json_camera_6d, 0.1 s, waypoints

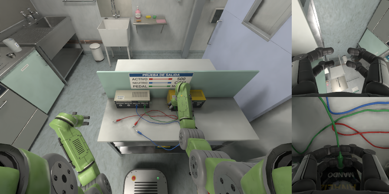R 233 99 896, 0 60 80, -100 1 0, 0, tips 18 -5 128, 18 5 129, -18 11 128, -18 -11 128. L -429 145 708, -31 13 94, -95 -13 -30, 30, tips 19 23 131, 18 -23 131, -18 -23 131, -18 23 131. Base. Head 0 52. Camera 807, 0 -61 -79
{"right": {"position": [0.233, 0.099, 0.896], "rotation": [0.007, 0.800, -0.600, -1.000, 0.006, -0.002], "gripper": 0.000, "thumb": [0.018, -0.005, 0.128], "index": [0.018, 0.005, 0.129], "middle": [-0.018, 0.011, 0.128], "ring": [-0.018, -0.011, 0.128]}, "left": {"position": [-0.429, 0.145, 0.708], "rotation": [-0.081, 0.984, -0.159, -0.946, -0.126, -0.297], "gripper": 0.030, "thumb": [0.019, 0.023, 0.131], "index": [0.018, -0.023, 0.131], "middle": [-0.018, -0.023, 0.131], "ring": [-0.018, 0.023, 0.131]}, "base": [0.000, 0.000, 0.000], "head": [-0.001, 0.909]}

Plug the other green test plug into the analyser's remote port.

{"right": {"position": [0.233, 0.099, 0.896], "rotation": [0.016, 0.793, -0.609, -1.000, 0.013, -0.009], "gripper": 0.029, "thumb": [0.018, -0.023, 0.132], "index": [0.018, 0.024, 0.131], "middle": [-0.018, 0.023, 0.131], "ring": [-0.018, -0.023, 0.131]}, "left": {"position": [-0.429, 0.144, 0.708], "rotation": [-0.081, 0.984, -0.159, -0.947, -0.126, -0.297], "gripper": 0.030, "thumb": [0.019, 0.023, 0.130], "index": [0.018, -0.023, 0.131], "middle": [-0.018, -0.023, 0.130], "ring": [-0.018, 0.023, 0.130]}, "base": [0.000, 0.000, 0.000], "head": [-0.005, 0.908]}
